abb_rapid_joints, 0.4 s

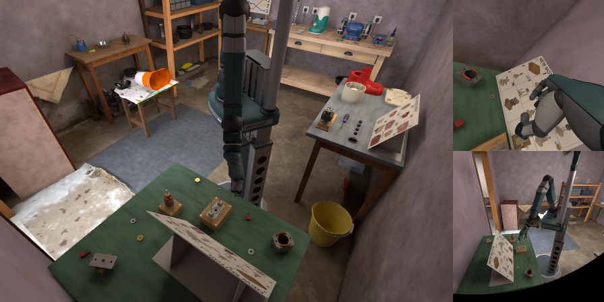R joints -66 24 132 -21 -6, 249 455 230, 12 11 -99, 32 94 15, 20, tips 16 23 106, 17 72 107, 6 44 74. Torso joints 788. Base. Camera 508 912 883, -33 -67 -67, -91 42 2
MoveAbsJ [-66.1,23.7,131.9,-21.2,-6.2], vmax, fine, tool0;
g_MoveTo 20.0;
Set_thumb [16.4,23.1,106.0];
Set_index [16.6,72.3,107.4];
Set_middle [6.3,44.0,74.2];
Set_torso [788.0];
Set_base [0.0,0.0,0.0];

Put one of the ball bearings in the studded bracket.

MoveAbsJ [-71.9,44.5,120.2,-34.4,-34.7], vmax, fine, tool0;
g_MoveTo 16.0;
Set_thumb [16.5,24.4,106.4];
Set_index [16.6,69.5,107.5];
Set_middle [6.3,43.6,74.1];
